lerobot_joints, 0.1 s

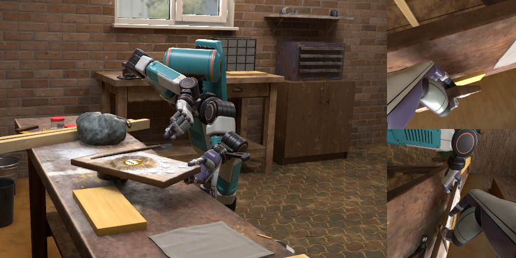R joints 140 -21 -91 96 61 -57 27, 383 369 143, 74 8 -67, -10 99 0, 13, tips 15 25 122, 15 70 123, 7 37 86, -9 31 78, -18 32 70. L joints 24 22 68 127 50 -91 173, 418 604 89, 86 42 28, -37 13 92, 17, tips 12 -30 122, 21 -59 121, 4 -64 122, -13 -68 119, -29 -68 108. Torso joints 164. Camera 1029 1916 525, -42 -88 -21, -91 42 3
{"right_j1.pos": 140.1, "right_j2.pos": -20.6, "right_j3.pos": -91.0, "right_j4.pos": 96.1, "right_j5.pos": 60.6, "right_j6.pos": -57.0, "right_j7.pos": 26.9, "right_grip.pos": 14, "right_thumb_x.pos": 15.4, "right_thumb_y.pos": 24.9, "right_thumb_z.pos": 122.1, "right_index_x.pos": 15.0, "right_index_y.pos": 69.9, "right_index_z.pos": 123.1, "right_middle_x.pos": 6.6, "right_middle_y.pos": 36.5, "right_middle_z.pos": 86.3, "right_ring_x.pos": -8.6, "right_ring_y.pos": 31.4, "right_ring_z.pos": 77.9, "right_little_x.pos": -18.2, "right_little_y.pos": 32.0, "right_little_z.pos": 70.3, "left_j1.pos": 24.4, "left_j2.pos": 22.1, "left_j3.pos": 68.2, "left_j4.pos": 126.8, "left_j5.pos": 49.5, "left_j6.pos": -91.2, "left_j7.pos": 172.6, "left_grip.pos": 18, "left_thumb_x.pos": 12.1, "left_thumb_y.pos": -30.1, "left_thumb_z.pos": 121.6, "left_index_x.pos": 20.8, "left_index_y.pos": -59.1, "left_index_z.pos": 121.4, "left_middle_x.pos": 4.2, "left_middle_y.pos": -64.3, "left_middle_z.pos": 122.4, "left_ring_x.pos": -12.7, "left_ring_y.pos": -68.5, "left_ring_z.pos": 119.3, "left_little_x.pos": -28.7, "left_little_y.pos": -68.5, "left_little_z.pos": 108.4, "t1.pos": 163.8}

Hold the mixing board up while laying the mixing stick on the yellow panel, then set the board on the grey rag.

{"right_j1.pos": 140.3, "right_j2.pos": -20.4, "right_j3.pos": -90.8, "right_j4.pos": 96.5, "right_j5.pos": 60.6, "right_j6.pos": -57.2, "right_j7.pos": 27.0, "right_grip.pos": 15, "right_thumb_x.pos": 15.3, "right_thumb_y.pos": 24.5, "right_thumb_z.pos": 122.1, "right_index_x.pos": 15.5, "right_index_y.pos": 69.7, "right_index_z.pos": 123.1, "right_middle_x.pos": 6.6, "right_middle_y.pos": 36.6, "right_middle_z.pos": 86.3, "right_ring_x.pos": -8.8, "right_ring_y.pos": 31.2, "right_ring_z.pos": 78.0, "right_little_x.pos": -17.5, "right_little_y.pos": 32.2, "right_little_z.pos": 70.6, "left_j1.pos": 25.1, "left_j2.pos": 21.5, "left_j3.pos": 68.7, "left_j4.pos": 127.0, "left_j5.pos": 50.4, "left_j6.pos": -91.1, "left_j7.pos": 173.7, "left_grip.pos": 1, "left_thumb_x.pos": 29.2, "left_thumb_y.pos": -74.4, "left_thumb_z.pos": 92.3, "left_index_x.pos": 20.4, "left_index_y.pos": -47.8, "left_index_z.pos": 117.7, "left_middle_x.pos": 4.2, "left_middle_y.pos": -51.7, "left_middle_z.pos": 118.2, "left_ring_x.pos": -12.7, "left_ring_y.pos": -60.5, "left_ring_z.pos": 117.3, "left_little_x.pos": -35.7, "left_little_y.pos": -61.7, "left_little_z.pos": 107.3, "t1.pos": 164.1}
